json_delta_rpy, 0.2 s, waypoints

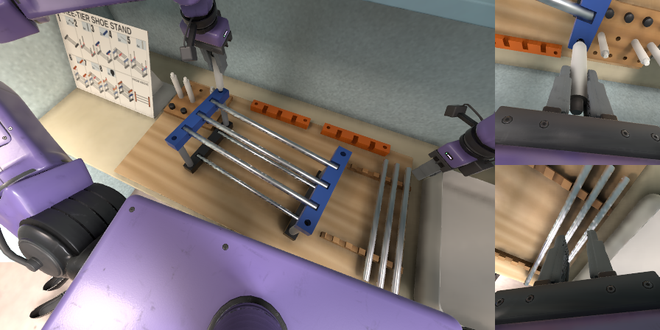R 460 -342 174, -1 0 -100, 59 -81 0, 27. L 519 254 289, 26 -1 -97, 9 100 1, 21. Base. Head 20 64. Camera 108 21 634, 41 15 -90, 34 -94 0

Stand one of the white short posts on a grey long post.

{"right": {"position": {"x": 0.0, "y": -0.1, "z": -0.1}}, "left": {"position": {"x": 0.2, "y": -0.1, "z": -5.1}, "rotation": {"roll": 0.5, "pitch": 0.2, "yaw": 0.0}, "grip": 0.00}, "base": {"forward": 0.1, "left": 0.0, "turn_left": 0.0}}
